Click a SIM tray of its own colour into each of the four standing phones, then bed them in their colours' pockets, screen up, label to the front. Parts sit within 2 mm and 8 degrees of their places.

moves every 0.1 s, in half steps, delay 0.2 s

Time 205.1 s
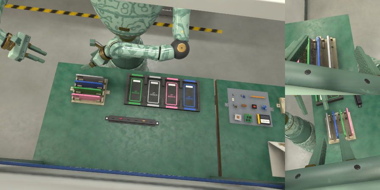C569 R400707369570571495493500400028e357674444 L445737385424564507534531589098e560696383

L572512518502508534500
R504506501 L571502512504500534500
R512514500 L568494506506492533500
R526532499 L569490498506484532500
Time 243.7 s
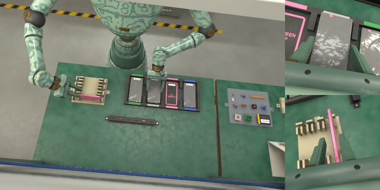C569 R432758346570571495492500400029e383699418 L534776361495574433400500508074e601716429

R498534500 L501516504
R500526502 L500510502
R500514502
hold
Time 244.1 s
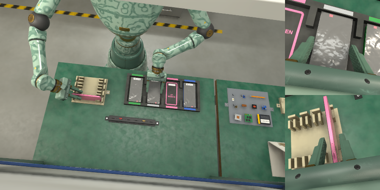C569 R431767346570571495492500400029e388703417 L535781361495574433400500508074e599717429

hold
R500500500500500500472 L500500500500500500510
hold
hold
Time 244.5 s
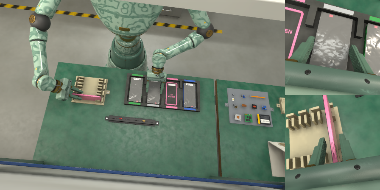C569 R431768346570571495492500400027e388703417 L535781361494574433400500508084e599717429

hold
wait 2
R498486502 L500486502
R500470502 L500470502
R500448500500500500500 L498454502498500500500
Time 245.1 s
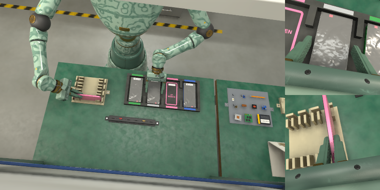C569 R431768346570571495492500400009e388703417 L534781361494574433400500508084e599717429

R500430500 L496444503498502500500
R502418502 L490450504493510497500
R507416503504500499500 L481462507489518496500
R516438507511500502500 L476466512485524495500
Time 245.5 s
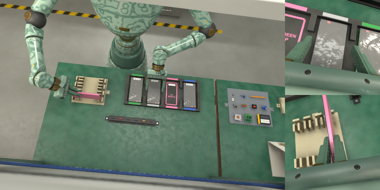C569 R431756346570572494492500400009e381698419 L534770362493573432400500510084e602714429

R529466513515500503500 L472466513483530495500
R548488518523502506500 L470468513483532493500
R559502522530502509500 L468468516481530493500
R565506525532502509500 L468468516481530495500
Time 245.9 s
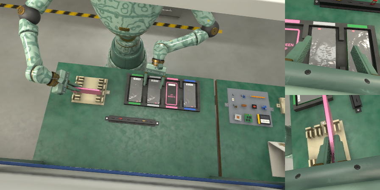C569 R434745348568573499491507401009e379694418 L529763364484566427404505526084e605712429

R566508527534502508500 L470468515483530495500
R566506527534502510500 L468470516483532495500
R565506525532502511500 L468474516481532493514
R565506525532502511500 L469476518481530493500
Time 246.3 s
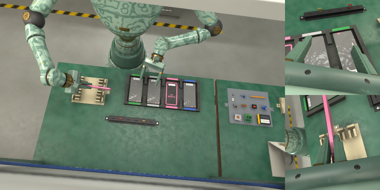C569 R449746353563576517488531405009e387694410 L522756367469557424413515546084e607709428

R566506527534504510500 L469476518483530495500
R567504525534504510500 L469480518483530495500
R565504525532502511500 L471482519483530495500
R559504522530502509500 L471484519483532493500
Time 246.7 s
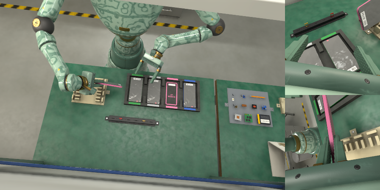C569 R465748359557573538482556419009e403694401 L514750371452547426429528564098e610706427

R550502520526502508500 L469486520481532493500
R535500514517502505500 L469488520481530495500
R520500509511502502500 L469490520483530495500
R509500505 L469492520483532493500
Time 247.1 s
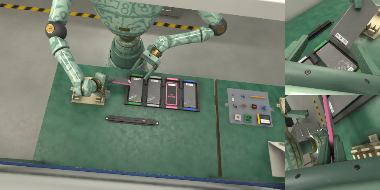C569 R478749364552567552476570433009e416694397 L508747375437539433447541574098e610703425

R502498502502500500500 L469492520483532493500
R500498500 L471492519485528495500
L475494519485526497500
L482494513489520498500
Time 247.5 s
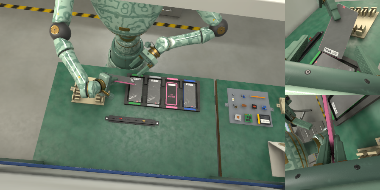C569 R479749365552566554475572436009e418694396 L501745380424534444467554578098e610702422

L489496508493512497500
L495498505
hold
hold
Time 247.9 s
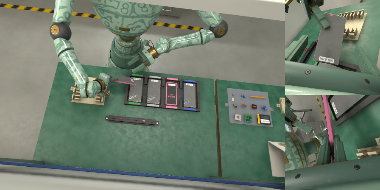C569 R480749365552566554475572436009e418694396 L497744382419532452478560577098e609701420

hold
L491502495
L481508487
L472516479
